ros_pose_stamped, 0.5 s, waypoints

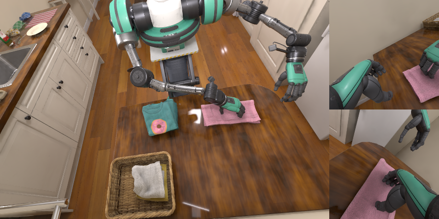R 418 234 800, 1 0 -100, 7 100 0, 60, tips 15 9 124, 21 84 126, 4 84 125, -13 85 122, -28 87 109. L 427 436 901, 15 -25 -96, -99 3 -17, 57, tips 15 -11 124, 21 -82 125, 4 -83 126, -13 -83 121, -28 -85 109. Base. Camera 853 16 1556, -56 -13 -82, 7 98 -20
right_pose: {position: {x: 0.4178, y: 0.2336, z: 0.7997}, orientation: {x: 0.036, y: 0.999, z: 0.001, w: 0.005}}
right_gripper: {position: 0.0598}
right_thumb: {thumb_x: 0.0148, thumb_y: 0.0093, thumb_z: 0.1244}
right_index: {index_x: 0.0213, index_y: 0.0841, index_z: 0.1256}
right_middle: {middle_x: 0.0041, middle_y: 0.0841, middle_z: 0.1253}
right_ring: {ring_x: -0.0129, ring_y: 0.0847, ring_z: 0.1217}
right_little: {little_x: -0.0279, little_y: 0.0868, little_z: 0.1092}
left_pose: {position: {x: 0.4273, y: 0.4362, z: 0.9009}, orientation: {x: 0.680, y: -0.718, z: 0.145, w: 0.030}}
left_gripper: {position: 0.0571}
left_thumb: {thumb_x: 0.0146, thumb_y: -0.0106, thumb_z: 0.1245}
left_index: {index_x: 0.0209, index_y: -0.0823, index_z: 0.1254}
left_middle: {middle_x: 0.0036, middle_y: -0.0830, middle_z: 0.1255}
left_ring: {ring_x: -0.0127, ring_y: -0.0832, ring_z: 0.1215}
left_little: {little_x: -0.0275, little_y: -0.0850, little_z: 0.1091}
base: {forward: 0.0000, left: 0.0000, turn_left: 0.000}

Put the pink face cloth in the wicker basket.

right_pose: {position: {x: 0.4176, y: 0.2330, z: 0.7959}, orientation: {x: 0.036, y: 0.999, z: -0.001, w: 0.004}}
right_gripper: {position: 0.0398}
right_thumb: {thumb_x: 0.0157, thumb_y: 0.0252, thumb_z: 0.1234}
right_index: {index_x: 0.0208, index_y: 0.0761, index_z: 0.1256}
right_middle: {middle_x: 0.0041, middle_y: 0.0792, middle_z: 0.1251}
right_ring: {ring_x: -0.0129, ring_y: 0.0792, ring_z: 0.1217}
right_little: {little_x: -0.0279, little_y: 0.0813, little_z: 0.1092}
left_pose: {position: {x: 0.4276, y: 0.4365, z: 0.9004}, orientation: {x: 0.680, y: -0.718, z: 0.145, w: 0.030}}
left_gripper: {position: 0.0573}
left_thumb: {thumb_x: 0.0146, thumb_y: -0.0109, thumb_z: 0.1245}
left_index: {index_x: 0.0209, index_y: -0.0822, index_z: 0.1254}
left_middle: {middle_x: 0.0036, middle_y: -0.0826, middle_z: 0.1256}
left_ring: {ring_x: -0.0127, ring_y: -0.0831, ring_z: 0.1215}
left_little: {little_x: -0.0274, little_y: -0.0848, little_z: 0.1091}
